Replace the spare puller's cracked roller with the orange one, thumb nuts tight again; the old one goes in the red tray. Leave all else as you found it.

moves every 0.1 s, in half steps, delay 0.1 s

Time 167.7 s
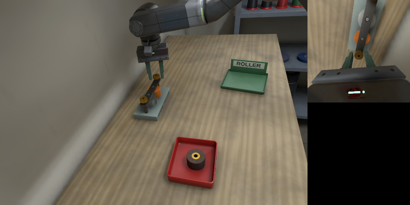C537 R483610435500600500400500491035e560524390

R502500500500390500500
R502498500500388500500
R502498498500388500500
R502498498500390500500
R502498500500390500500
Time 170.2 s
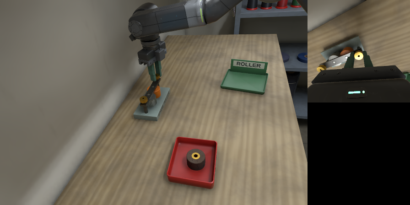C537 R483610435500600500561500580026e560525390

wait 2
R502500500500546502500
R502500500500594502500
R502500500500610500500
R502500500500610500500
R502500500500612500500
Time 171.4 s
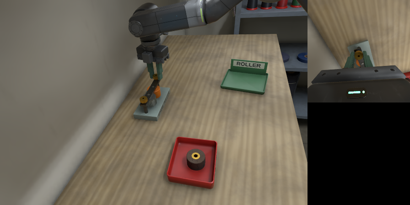C537 R483610435500600500578500438025e560525390

R502500500500612500500
R502500500500610500500
R502500500500610502500
R502500500500612502500
R502500500500612500500
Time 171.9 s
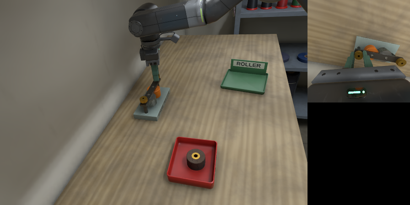C537 R483610435500600500486500401025e560525390

R502498500500612500500
R502498500500610500500
R502500500500610500500
R502500500500612500500
R502500500500612500500
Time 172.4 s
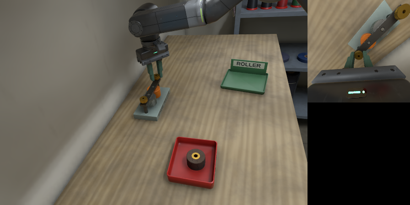C537 R483610435500600500407500463025e560525390

R502500500500612500500
R502498500500610500500
R502498500500610502500
R502500500500612502500
R502500500500612500500
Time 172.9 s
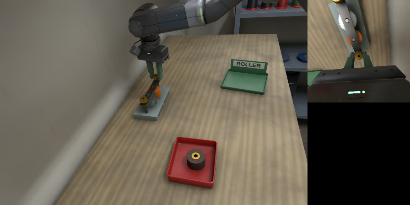C537 R483610435500600500421500561025e560525390

R502500500500608500500
R502500500500592500500
R502498500500568500510
R502498500500538500500
hold
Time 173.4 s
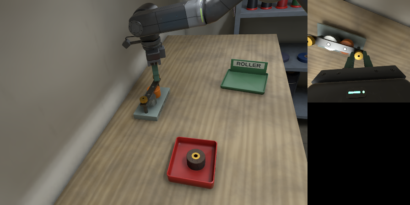C537 R483610435500600500498500600025e560525390

hold
hold
hold
R502500498502454500500
R502500500502408500500
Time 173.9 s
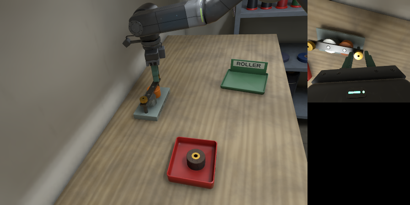C537 R483610435500600500500500600035e560525390

R502498500500390500500
R502498500500388500500
R502498498500388500500
R502498498500390500500
R502498500500390500500
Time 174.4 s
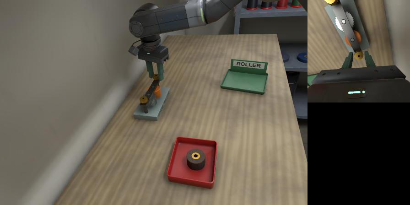C537 R483610435500600500414500551035e560525390

R502498500500388500500
R502498500500388500500
R502498498500390498500
R502498498500390498500
R502498498500388500500
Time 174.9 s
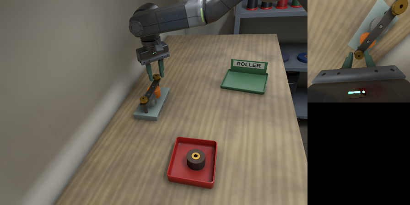C537 R483610435500600500412500452035e560525390

R502498500500388500500
R502498500500390500500
R502500500500390500500
R502498500500388500500
R502498500500388500500
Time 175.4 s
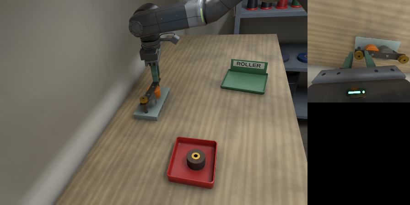C537 R483610435500600500498500400035e560525390

R502498498502390500500
R502498498502390500500
R502498498500388500500
R502500500500388500500
R502500500500390500500
